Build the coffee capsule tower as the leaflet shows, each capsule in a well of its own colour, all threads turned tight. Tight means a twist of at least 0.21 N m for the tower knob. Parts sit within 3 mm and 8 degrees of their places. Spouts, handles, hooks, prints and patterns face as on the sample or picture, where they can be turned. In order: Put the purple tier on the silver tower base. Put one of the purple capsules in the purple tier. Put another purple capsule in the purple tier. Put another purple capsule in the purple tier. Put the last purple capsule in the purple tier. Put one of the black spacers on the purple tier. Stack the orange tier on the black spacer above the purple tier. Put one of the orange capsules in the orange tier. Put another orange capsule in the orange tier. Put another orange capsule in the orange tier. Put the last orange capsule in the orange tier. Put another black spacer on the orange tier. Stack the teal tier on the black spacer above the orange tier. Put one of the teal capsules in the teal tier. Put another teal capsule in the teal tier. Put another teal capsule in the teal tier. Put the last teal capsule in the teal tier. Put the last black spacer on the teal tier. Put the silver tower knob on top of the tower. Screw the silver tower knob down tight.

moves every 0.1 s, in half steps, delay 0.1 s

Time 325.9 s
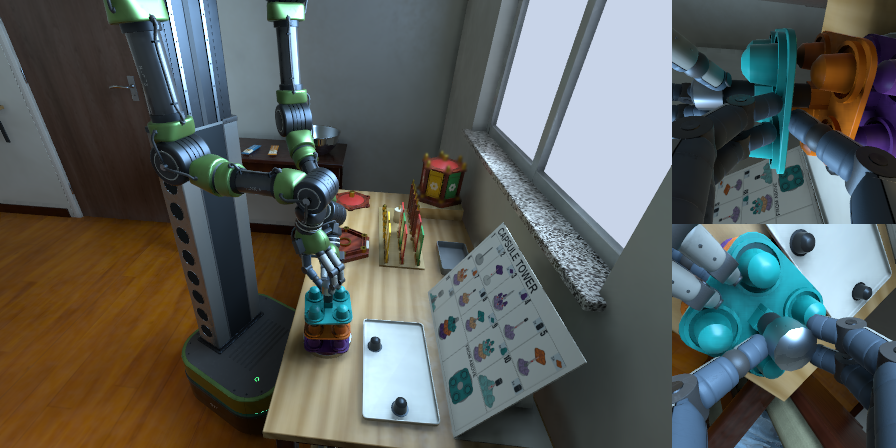C532 R495635407529590469564457436025t500482644i512524646m488524646e410575445 L496651420499514401500599514003t500510645i512490646m488488645e465575535

R508502498499644498500
R508502498499644498500
R507502496499644498500
R506502494499642498500 Lt500486493m500512496
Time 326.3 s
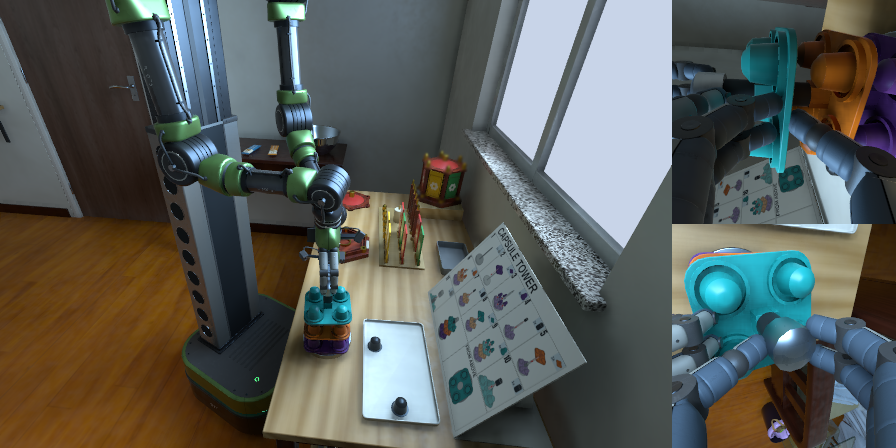C532 R496635407498590457497457410025t500481644i512523646m488523646e415574444 L496651420499514401500599514004t500510645i512490646m488488645e465575535

R504502492499642498500
R503502491499642498500
R501502489499644498500
R498502488499644498500
